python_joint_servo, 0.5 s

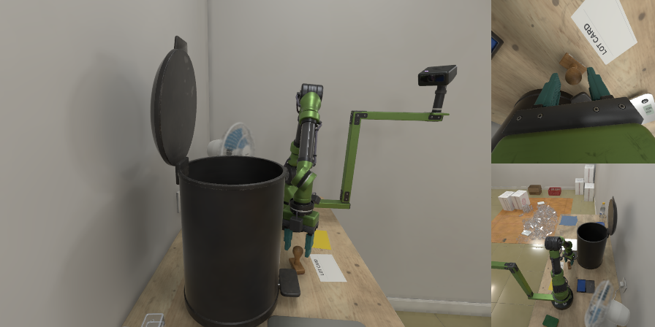R joints -18 11 -24 132 -4 45 5, 295 -24 71, 0 0 -100, 47 88 0, 52. Camera 945 -150 503, -96 -5 -26, -6 100 2
arm.servo_j([-0.314, 0.195, -0.423, 2.298, -0.074, 0.779, 0.080])
arm.gripper.move(0.052)

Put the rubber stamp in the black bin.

arm.servo_j([-0.307, 0.213, -0.417, 2.304, -0.051, 0.750, 0.074])
arm.gripper.move(0.012)
